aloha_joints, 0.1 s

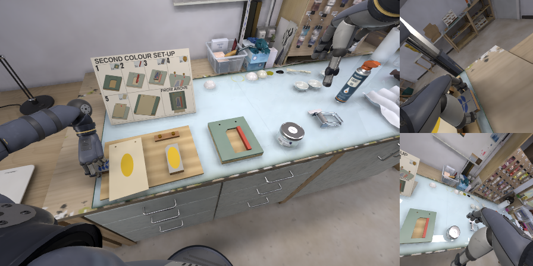R joints 107 41 -73 105 -104 97 -119, 537 -150 422, 0 0 -100, 100 0 0, 96, tips 15 -12 123, 21 106 124, 4 106 125, -13 107 122, -28 104 102. L joints 31 74 -50 85 99 -102 -145, 330 481 32, 0 0 -100, 88 48 0, 48, tips 15 -16 124, 23 -79 125, 6 -79 125, -10 -41 59, -21 -40 53. Torso joints 833. Base. Camera 124 20 619, 61 16 -77, 26 -97 0
[0.544, 1.291, -0.871, 1.484, 1.722, -1.780, -2.528, 0.51, 0.015, -0.016, 0.124, 0.023, -0.079, 0.125, 0.006, -0.079, 0.125, -0.010, -0.041, 0.059, -0.021, -0.040, 0.053, 1.859, 0.715, -1.281, 1.840, -1.817, 1.687, -2.070, 1.00, 0.015, -0.012, 0.123, 0.021, 0.106, 0.124, 0.004, 0.106, 0.125, -0.013, 0.107, 0.122, -0.028, 0.104, 0.102, 0.833, 0.000, 0.000, 0.000]

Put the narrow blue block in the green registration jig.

[0.517, 1.331, -0.869, 1.465, 1.733, -1.768, -2.587, 0.35, 0.019, -0.057, 0.110, 0.022, -0.057, 0.120, 0.005, -0.057, 0.118, -0.010, -0.041, 0.057, -0.021, -0.041, 0.052, 1.859, 0.716, -1.281, 1.840, -1.817, 1.687, -2.071, 1.00, 0.015, -0.012, 0.123, 0.021, 0.106, 0.124, 0.004, 0.106, 0.125, -0.013, 0.107, 0.122, -0.028, 0.104, 0.102, 0.833, 0.000, 0.000, 0.000]
